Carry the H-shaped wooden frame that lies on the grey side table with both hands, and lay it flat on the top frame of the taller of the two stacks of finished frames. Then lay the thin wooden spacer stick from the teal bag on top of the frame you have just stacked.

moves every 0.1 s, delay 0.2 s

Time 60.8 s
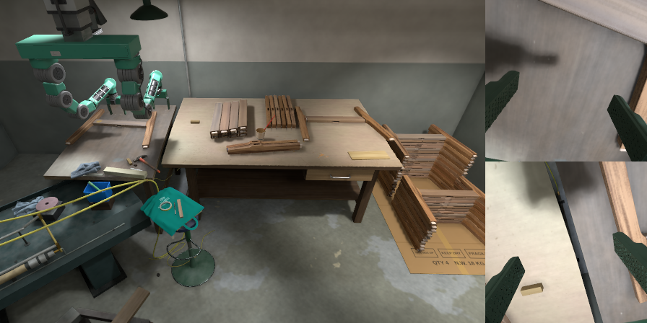C537 R342760771500600500400500502104e338718679 L249779785500600500600500498104e226725694

hold
B502500504
B505502515
B511504530
B516506544
B521507556
B524509566
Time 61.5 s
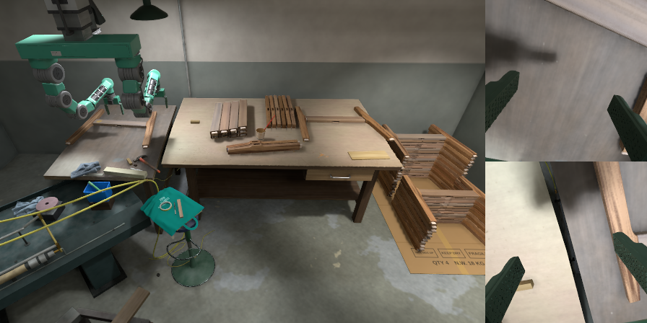C537 R335761777500600500400500496104e337718683 L241780786500600500600500503104e224725694

B526510573
B527510575
B527510575
B525510571
B523509566
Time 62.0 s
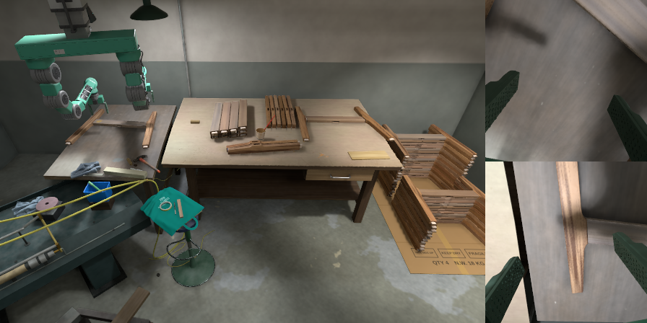C537 R301760801500600500404500472104e327718709 L208779786500600500596500528104e215725692

B520507555
B516505543
B510504528
B504502513
hold
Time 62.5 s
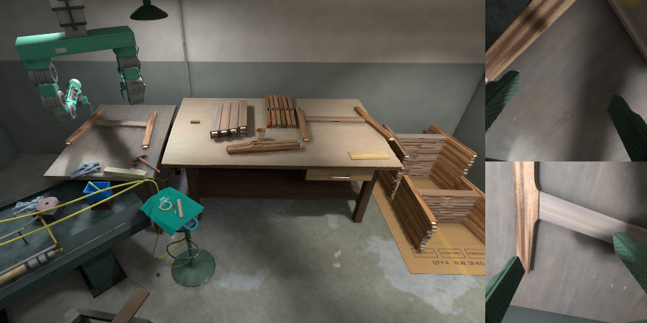C537 R269760813500600500412500453104e313718730 L181779780500600500588500547104e207725689

hold
hold
hold
hold
R498501500500498500493 L498500498500501500473
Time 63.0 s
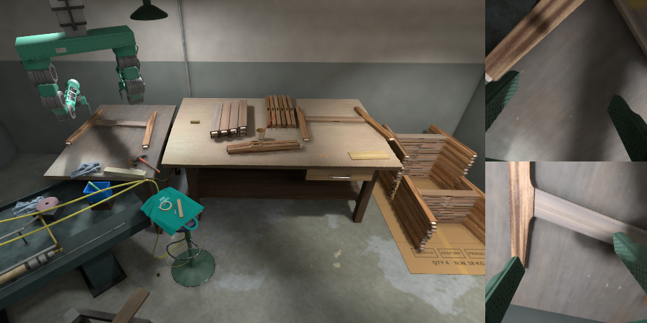C537 R268760814500600500412500452104e311718732 L180779779500600500588500548104e206725688

R495503501500495500500 L495500495500503500500
R491506501500490500500 L491500491500506500500
R488508501500487500500 L488499488500509500500
R485510502500484500500 L485499485500511500500
R485511502500483500500 L484499483500512500500
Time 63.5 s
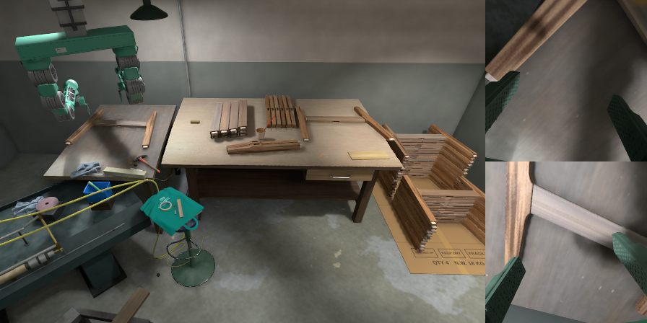C537 R265762814500600500418500443099e310718733 L178779776500600500590500543100e206725687

R485510502500482500500 L484499484500512500500
R484510502500482500500 L483499484500512500500
R484510502500482501500 L483499483500511500500
R484511502500482501500 L483499483500511500500
R485511501501482500500 L484500483499512500500
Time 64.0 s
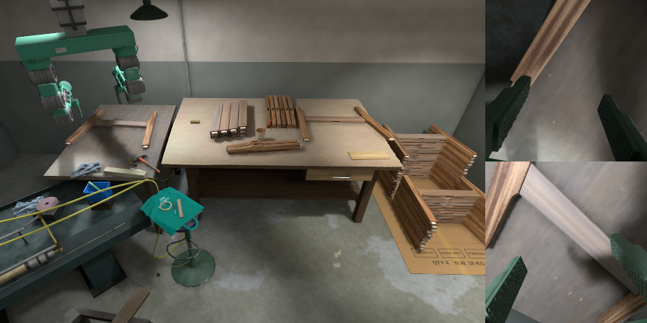C537 R257768815500600500439500421097e308718736 L169779768500600500597500523077e206727682

R484511502501482500500 L483499484499512501500
R484511502500482500500 L483499484500512501500
R485511502500483500500 L484500483500511500500
R485510502500484500500 L485500484500511500500
R486509502500485500500 L486499486500510500500
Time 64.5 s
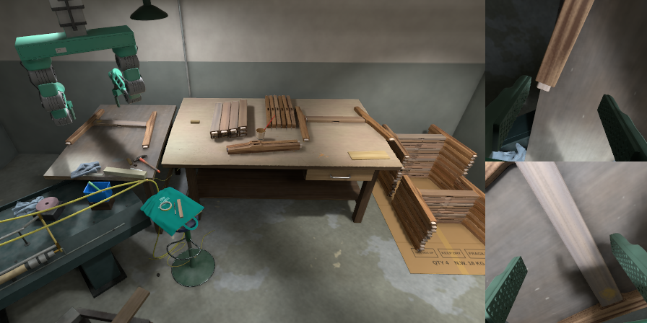C537 R249773816500600500468500405097e304718739 L160778759500600500600500501077e206727678

R490507502500488501500 L490500489500507500500
R494504501500493501500 L493500493500504500500
R497502500500497500500 L497500497499502500500
hold
L500500501500500500500
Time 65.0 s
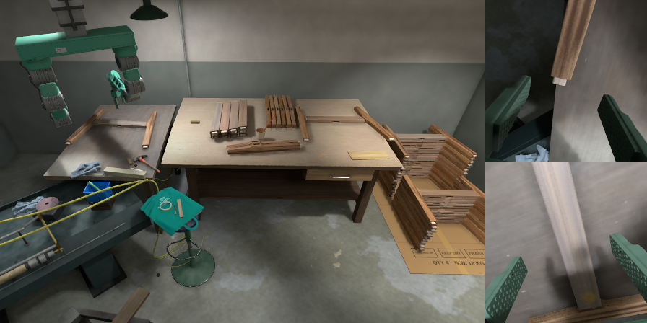C537 R244777817500600500488500401097e301718742 L155778754500600500599500488077e206728675

hold
hold
hold
R500504500e501502499 L500504500e500506500
R500511500e501509499 L500511500e500513500
R501519499e500519499 L500519499e500520500
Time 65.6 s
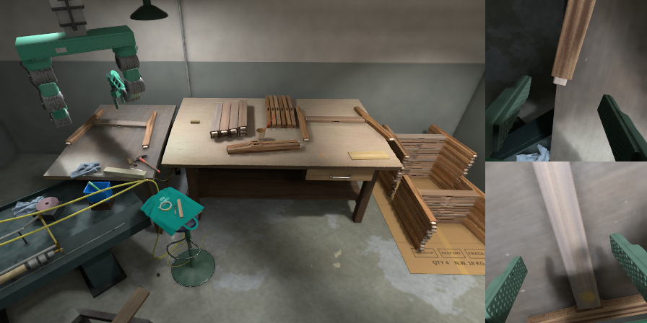C537 R243777817500600500489500401097e301718742 L155778754500600500599500488077e206728676

R500524500e500524500 L500524500e500523500
R500529500e500525500 L500529500e500525499
R500527500e500524500 L500527500e500524499
R500524500e500524500 L500524500e500523500
R500523501e500524500 L500523500e500523500
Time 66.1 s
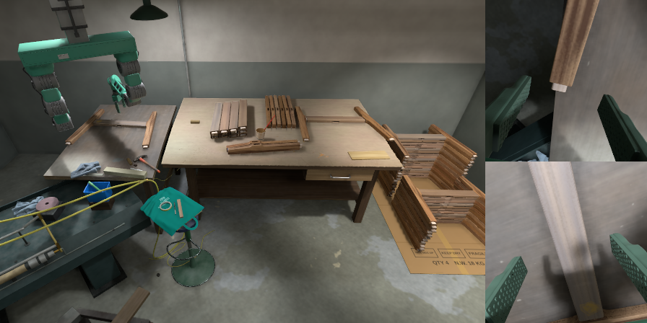C537 R243788817500600500489500401097e301727742 L155789754500600500599500488077e206738676

R500523501e500523500 L500523500e500523500
R500523500e500523500 L500523500e500523500
R500521500e500523500 L500521500e500523500
R500517500e500522500 L500517500e500522501
R500509500e500514500 L500509500e500515501
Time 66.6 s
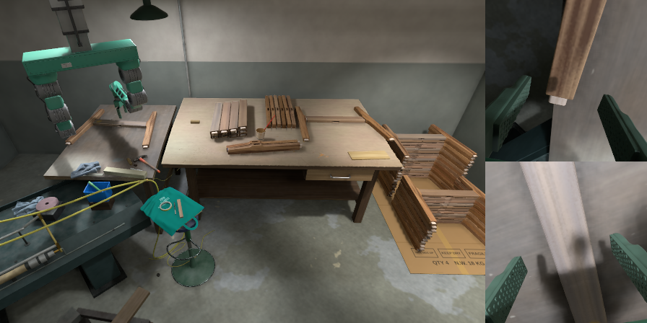C537 R244799817500600500488500401097e301739742 L155800754500600500599500488077e206750675

hold
hold
hold
hold
R500502500 L500502500
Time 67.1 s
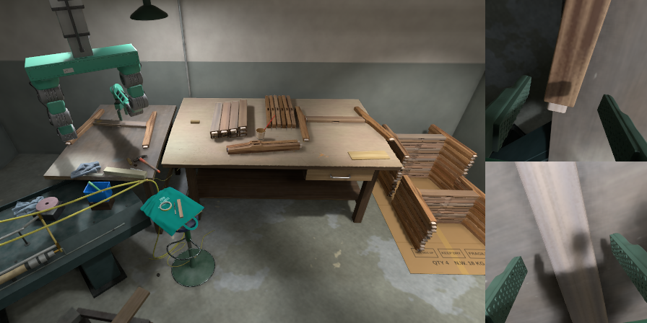C537 R243804817500600500488500401097e301745742 L155806754500600500599500488077e206756676

R500507500 L500507499
R500514500 L500514498
R500525499 L500525497
R500533499 L500533498
R499534499 L500534498
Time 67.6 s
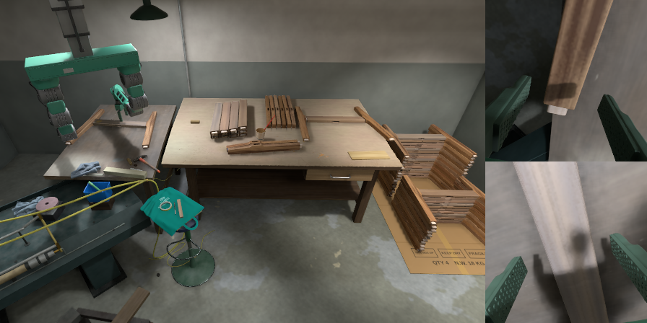C537 R243807817500600500488500401097e301746742 L155808753500600500599500488077e206756675

R499530500 L500529499
R500520501 L500520500
R500512500 L500512500
R500505500 L500505500
hold
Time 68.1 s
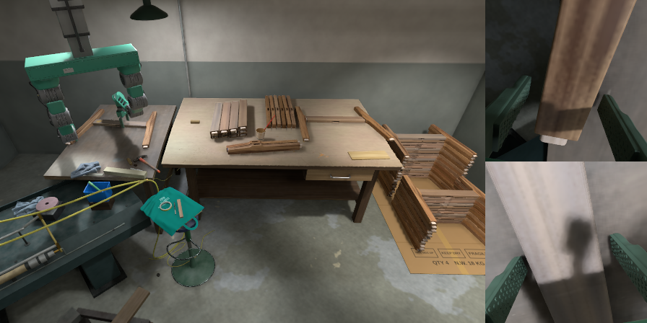C537 R243823817500600499488500401097e301748743 L155824753500600500599500488077e207758674

hold
R500500500500500500460 L500500500500500500460
R500500500500499500460 L500500500500500500460
R500500500500499500460 L500500500500500500460
hold
R500500500500500500460
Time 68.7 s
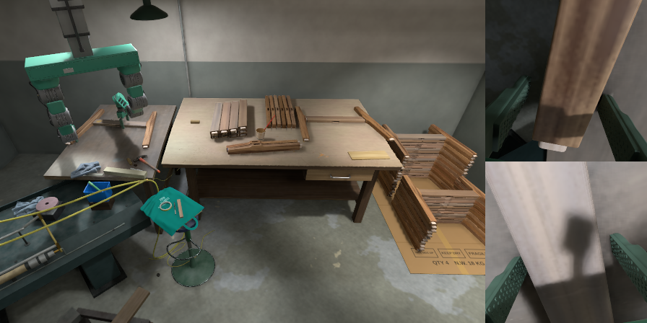C537 R243824817500600500489500401096e301748743 L155825753500600500599500488077e207758674

R500500500500500500460
R500500500500500500460
R500500500500500500490 L500500500500500500460
R500500500500500500490 L500500500500500500460
R500500500500500500490 L500500500500500500460
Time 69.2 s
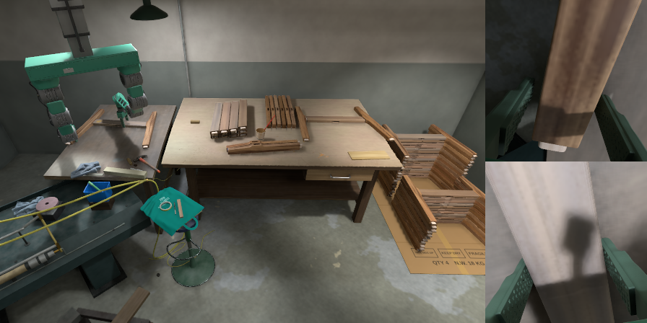C537 R243824817500600500489500401072e301748743 L155825753500600500599500488065e207758674

L500500500500500500460
L500500500500500500490
L500500500500500500490
L500500500500500500490
hold
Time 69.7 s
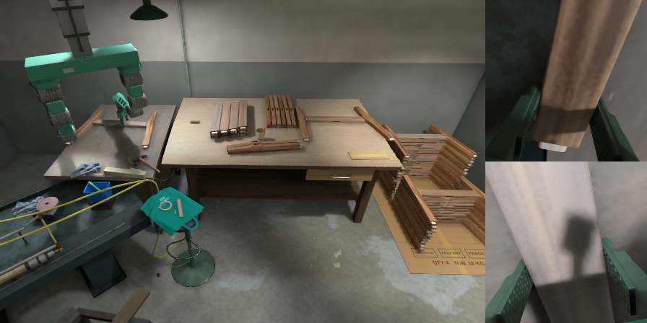C537 R243824817500600500489500401072e301748743 L155825753500600500599500488049e207758674

hold
hold
hold
R500492500 L500492500
R501482500 L501483500
R504466502 L504467502
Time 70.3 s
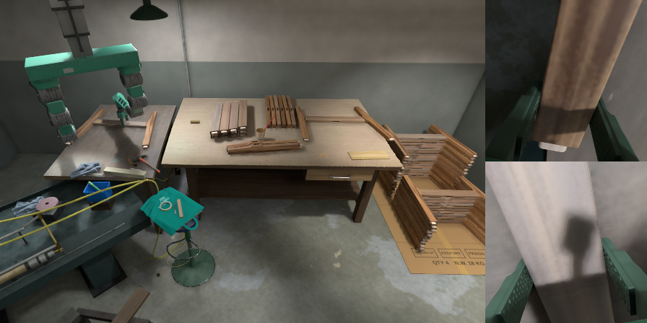C537 R243824817500600500489500401072e301748743 L155825753500600500599500488049e207758674

R506452507 L508457506
R514442509 L516449508
R524444509502500500500 L525450508502500500500
R533449510 L534455509
R537455511 L539460510
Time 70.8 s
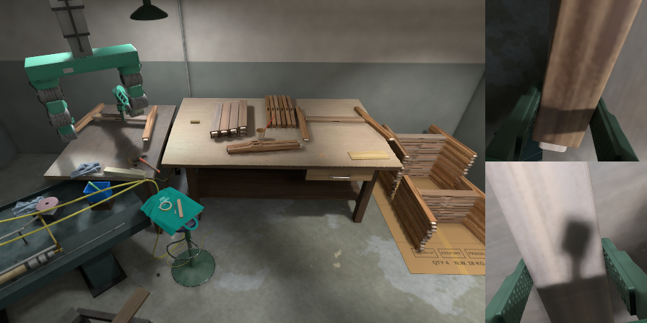C537 R249806817500600499489499401072e303746741 L160806753500600498599500488049e207756674

R540457513 L542463511
R542458513 L545465511
R546461513e510486496 L548468512e503495497
R547464513 L549470512
R548466513 L550472513
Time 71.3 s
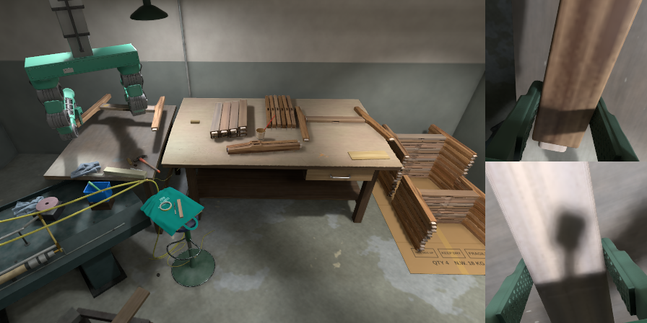C537 R269786821500600499489499401072e308742738 L181786757500600499599500488049e210752673

R549468514 L552474512
R551471513 L553477512
R552473513 L554479512
R552474513 L553481513
R553476513 L554482513
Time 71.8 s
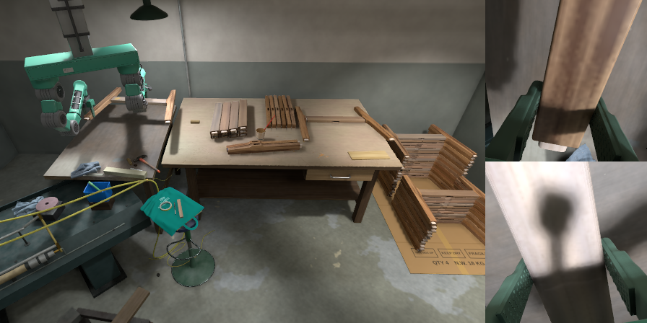C537 R295774826499600499489499401072e313736738 L207773762499600499599500488049e212746675

R553478514 L555485513
R553480514 L555487513
R554481514 L556488513
R555483513 L556489513
R556484513 L557491513
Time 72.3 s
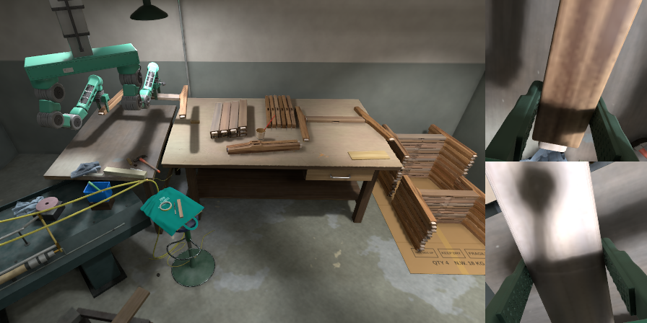C537 R323766832499600499489499401072e317731742 L234766768499600499599501488049e215738681

R555486514 L556493514
R556488514 L557494514
R556488514e518486519 L557495514
R554489513e519485518 L555496513
R550490512e518487518 L551497512
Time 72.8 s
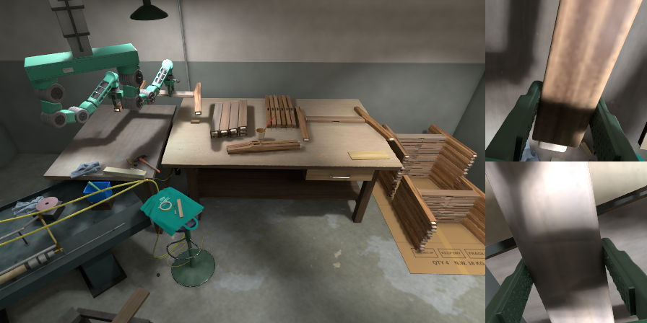C537 R349763837499600499489499401072e324727751 L260763773499600499599501488049e224731692

R538492509e515491514 L539498509
R524491507e510493509 L526498507
R511492504e505495505 L512498504
Re501495502 L504498503e500480498
hold
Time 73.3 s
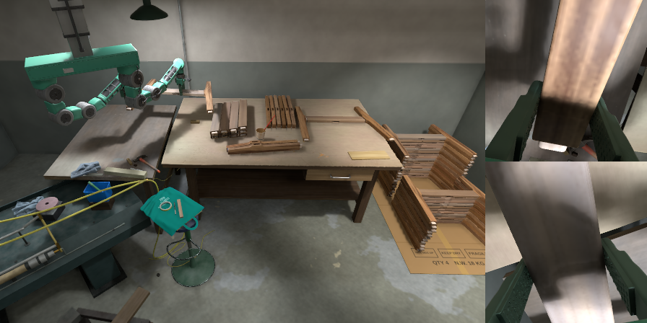C537 R372761841500600500489500401072e332722759 L283762777499600499599501488049e235727701

hold
hold
B499498500
B497496500
B495493500
B493490500
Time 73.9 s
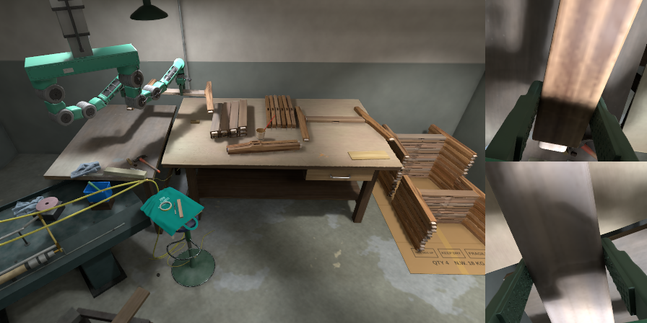C537 R372761841499600500489499401072e333721759 L283762777499600499599501488049e235727702

B491486500
B489484501
B487481501
B485478501
B483475501
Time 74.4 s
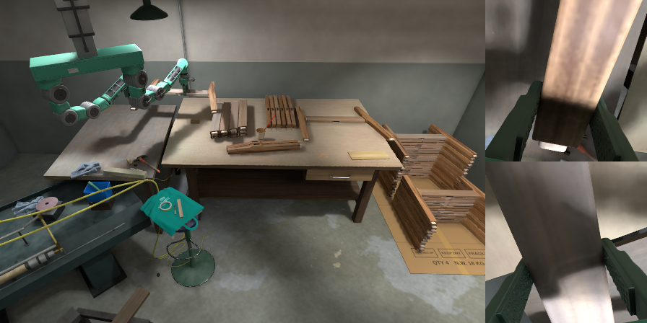C537 R380761841500600500490500401072e340721758 L291762776499600499599501488049e242727701

B481472501
B479470501
B478467501
B476464501
B474461502
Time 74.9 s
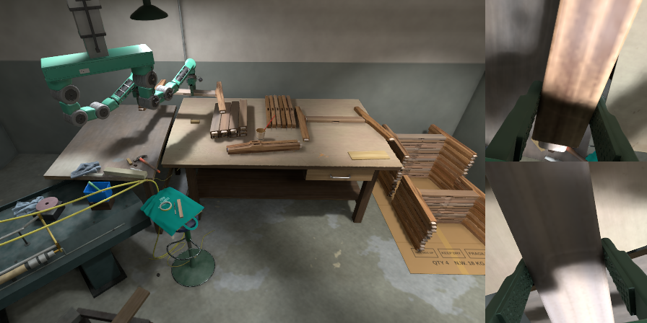C537 R397761839500600500490500401072e356721757 L308762775499600499599501489049e259727699

B472459502
B471457502
B469455501
B467452502
B467451502
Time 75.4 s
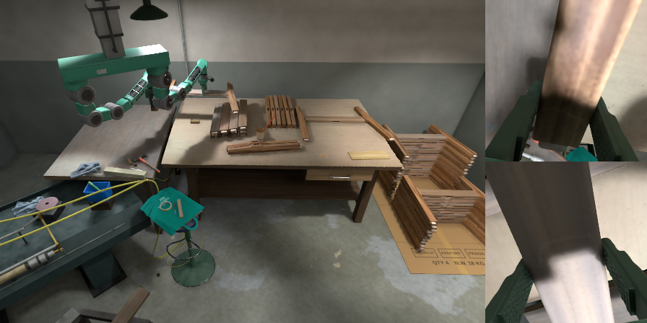C537 R421762838500600500491500400072e380721755 L333762773499600499599501489049e283727697

B465448502
B464447502
B463445502
B462443502
B461442502
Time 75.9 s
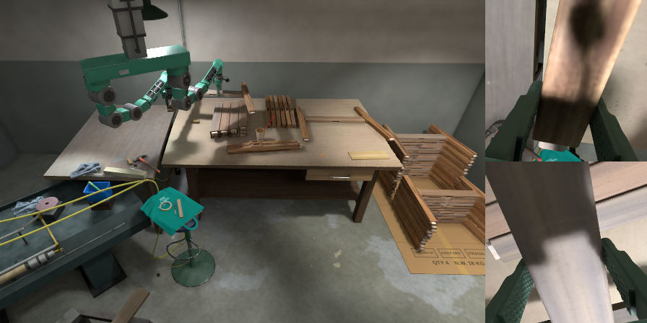C537 R453761836500600500491500400072e412721753 L365762770499600499599501490049e315727694

B459440502
B459440502
B458438502
B458437502
B457436503
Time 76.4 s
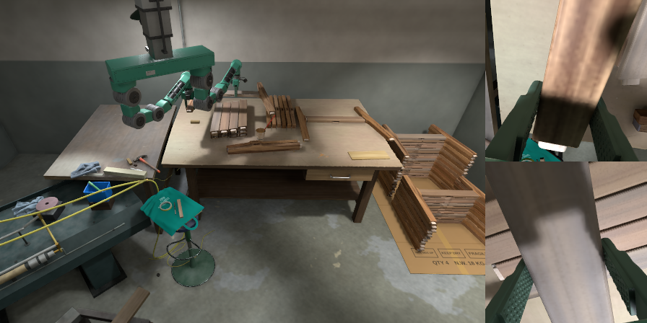C537 R489761834500600500492499400072e449721751 L402762768499600499600501491049e353727691

B457436503
B456436502
B456435502
B456435502
B456434503
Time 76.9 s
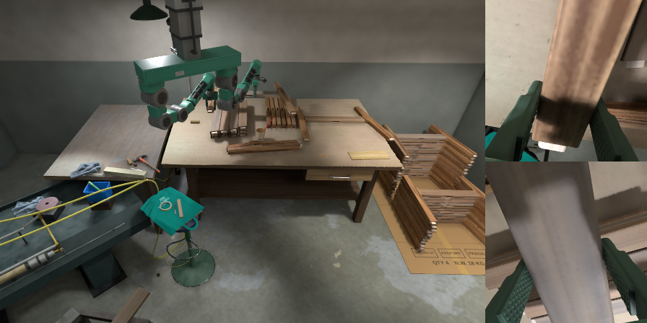C537 R529761833500600500493500400072e489721749 L442762765499600499600501492049e393727689

B456434503
B456435503
B456435502
B456435502
B457436502
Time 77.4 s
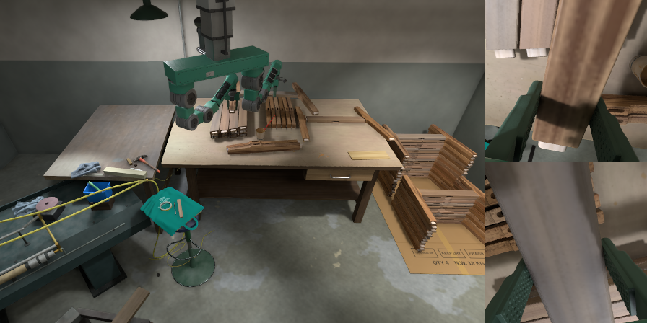C537 R569761831500600500494500400072e530721748 L483762763499600499600501493049e435727686

B457437503
B458438502
B459439502
B459440502
B461442502
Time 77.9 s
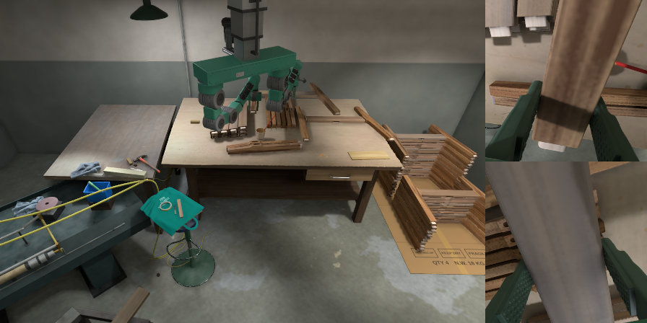C537 R608762830500600500495500400072e570721746 L523762761499600499600501493049e475727684

B461443502
B463445502
B464446502
B465447502
B466450502
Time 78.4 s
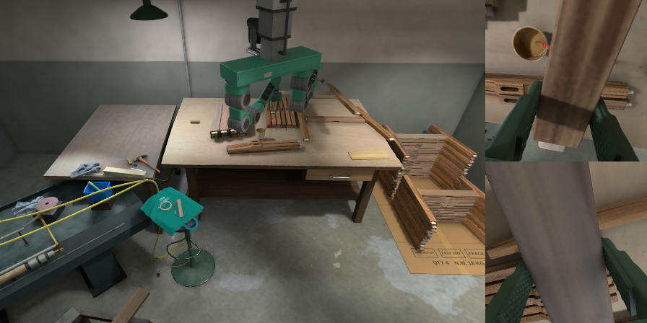C537 R644761830500600500495500400072e606721745 L559762760499600499600501494049e512727682

B467452502
B469454502
B470456502
R500492503 B472458502
B473460501
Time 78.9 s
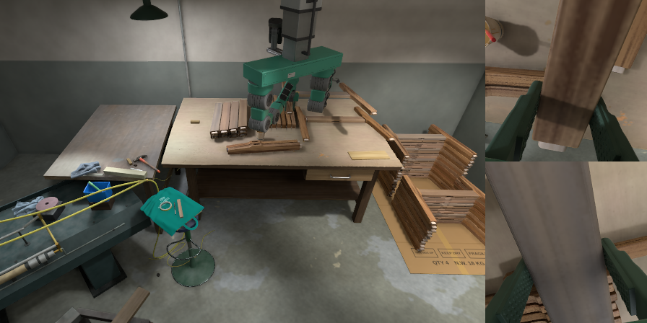C537 R671762829500600500496500400072e638721745 L587762759499600499600501495049e544727681

B475463501
B477466501
B479469502
B481471501
B482474501
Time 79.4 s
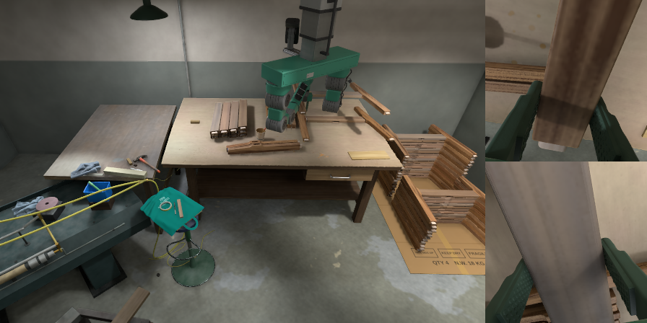C537 R697761830500600500497500400072e662721745 L614762759499600499600501495049e569727681

B484477501
B486480501
B488483500
B490485500
B492488501
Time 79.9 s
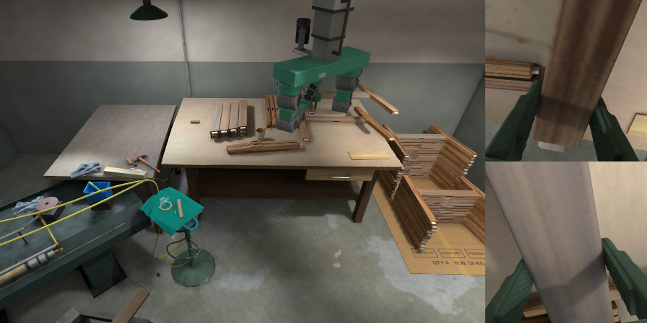C537 R712761830500600500497500400072e678721745 L628762759499600499600501496049e585727680

B495491501
B497495500
hold
hold
hold
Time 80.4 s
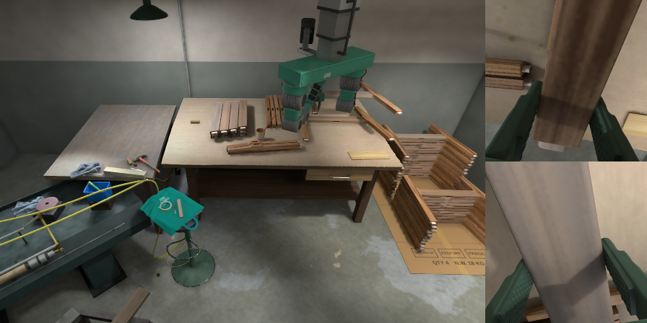C537 R718761830500600500497500400072e685721745 L634762759499600499600501496049e592727680

hold
hold
hold
B499499500
B497495500
B495491500
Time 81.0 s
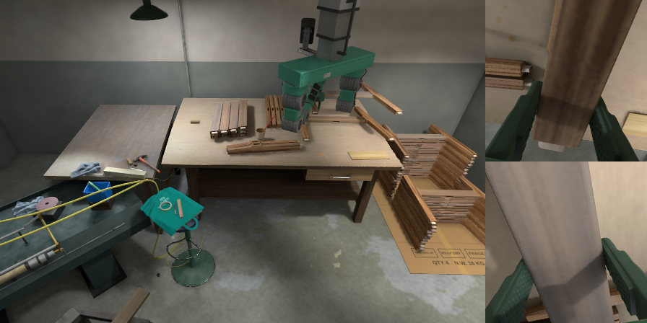C537 R717761830500600500497500400072e685721745 L634762759499600499600501496049e592727680

B493486500
B490483500
B488479500
B485475500
B483470500
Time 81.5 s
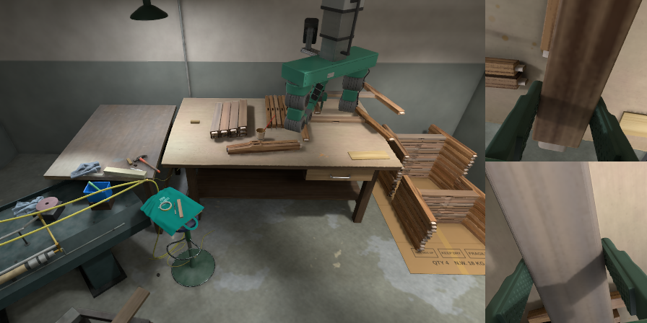C537 R723761830500600500497500400072e691721745 L640762759499600499600501496049e598727681

B481467501
B480464501
B478460500
B476457500
B474454500
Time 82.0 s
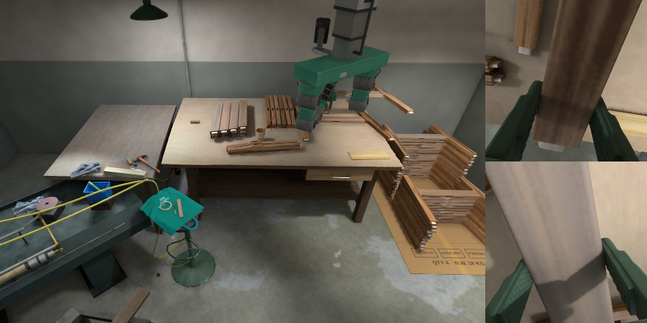C537 R741761831500600500497500400072e709721746 L658762760499600499600501496049e616727682

B472451501
B470448501
B469446500
B468443500
B467441500
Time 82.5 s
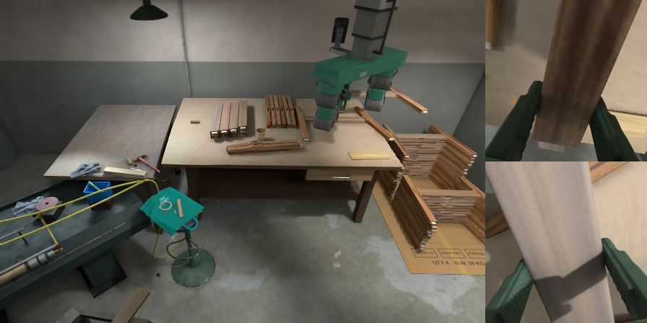C537 R770762833500600500497500400072e738721748 L686762762499600499600501496049e645727683

B465439501
B464437501
B463436501
B463435500
B462434500
